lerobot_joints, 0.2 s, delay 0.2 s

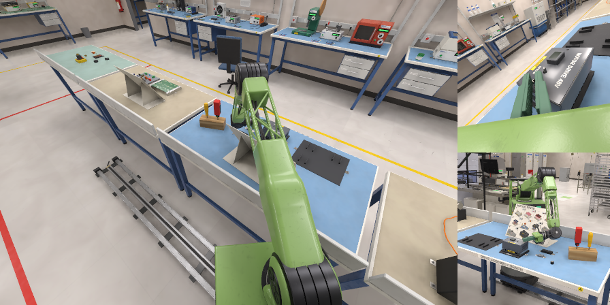R joints -4 68 86 -85 82 -21, 970 -177 102, 4 -99 -16, -99 -3 -10, 8. Torso joints 816. Base. Camera 19 189 852, 67 -5 -74, -8 -100 0
{"j1.pos": -3.9, "j2.pos": 67.6, "j3.pos": 86.1, "j4.pos": -84.6, "j5.pos": 82.3, "j6.pos": -20.9, "grip.pos": 7, "t1.pos": 815.6, "forward.pos": 0.0, "left.pos": 0.0, "turn_left.pos": 0.0}

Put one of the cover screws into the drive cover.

{"j1.pos": -3.9, "j2.pos": 67.8, "j3.pos": 86.0, "j4.pos": -84.6, "j5.pos": 82.3, "j6.pos": -20.7, "grip.pos": 0, "t1.pos": 815.6, "forward.pos": -0.1, "left.pos": -0.1, "turn_left.pos": 0.0}
